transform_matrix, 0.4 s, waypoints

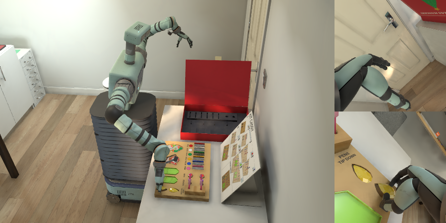R 344 -678 32, 0 0 -100, -5 -100 0, 11, tips 14 22 91, 15 54 92, 5 38 54. L 360 432 298, 0 0 -100, -100 0 0, 81, tips 13 11 103, 18 -89 104, 4 -89 105. Base. Camera 566 -1686 1266, -13 80 -59, 99 14 -4
right matrix: 0.999 -0.047 -0.004 0.344 -0.047 -0.999 -0.001 -0.678 -0.004 0.001 -1.000 0.032; gripper: 0.011; thumb: 0.014 0.022 0.091; index: 0.015 0.054 0.092; middle: 0.005 0.038 0.054
left matrix: -0.002 -1.000 -0.003 0.360 -1.000 0.002 0.001 0.432 -0.001 0.003 -1.000 0.298; gripper: 0.081; thumb: 0.013 0.011 0.103; index: 0.018 -0.089 0.104; middle: 0.004 -0.089 0.105
base: 0.000 0.000 0.000

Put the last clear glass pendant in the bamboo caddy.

right matrix: 0.991 -0.125 0.037 0.344 -0.126 -0.992 0.007 -0.678 0.036 -0.012 -0.999 0.028; gripper: 0.007; thumb: 0.014 0.024 0.090; index: 0.015 0.051 0.090; middle: 0.005 0.037 0.055
left matrix: -0.003 -1.000 -0.001 0.360 -1.000 0.003 0.001 0.432 -0.001 0.001 -1.000 0.298; thumb: 0.012 0.010 0.103
